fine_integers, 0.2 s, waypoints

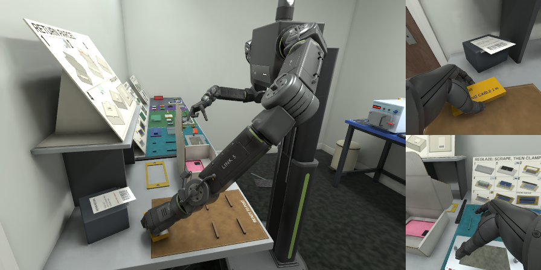R 369 -189 1009, 6 67 -74, 100 -9 0, 61, tips 13 -11 103, 13 89 104, 5 37 63, -8 34 56, -18 33 50. L 549 389 870, 19 -48 -86, -94 -34 -2, 27, tips 13 -11 104, 13 -64 105, 5 -36 58, -8 -34 52, -17 -33 47. Base. Camera 484 883 1326, -13 -93 -35, -99 13 2
36896,-18913,100941,-18813,-17266,-7192,6066,1271,-1061,10321,1289,8878,10390,484,3652,6292,-829,3395,5565,-1821,3314,5045,54933,38878,87012,22686,-15970,6424,2677,1269,-1068,10435,1277,-6364,10511,499,-3644,5798,-813,-3413,5188,-1717,-3289,4695,0,0,0

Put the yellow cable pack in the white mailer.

36864,-18913,100952,-18811,-17264,-7196,6097,1252,-1034,10329,1353,8899,10426,484,3651,6282,-846,3405,5555,-1808,3322,5048,54900,38883,89137,22681,-15967,6434,1224,1357,-2038,10337,1353,-5494,10347,498,-3643,5539,-820,-3420,5112,-1735,-3288,4531,7,-17,-1
